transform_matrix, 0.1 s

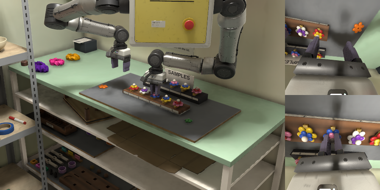R 301 38 68, 0 0 -100, 43 90 0, 14. L 401 217 157, 0 0 -100, 65 76 0, 70. Base. Camera -1465 89 836, 91 1 -41, 1 -100 1
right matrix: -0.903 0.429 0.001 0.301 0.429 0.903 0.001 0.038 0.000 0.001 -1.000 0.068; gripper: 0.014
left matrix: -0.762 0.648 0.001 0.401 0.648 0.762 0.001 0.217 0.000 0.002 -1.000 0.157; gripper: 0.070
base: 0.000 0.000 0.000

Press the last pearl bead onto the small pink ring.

right matrix: -0.903 0.431 -0.002 0.301 0.431 0.903 -0.002 0.038 0.001 -0.003 -1.000 0.072; gripper: 0.000
left matrix: -0.762 0.648 0.001 0.400 0.648 0.762 0.001 0.217 0.000 0.002 -1.000 0.157
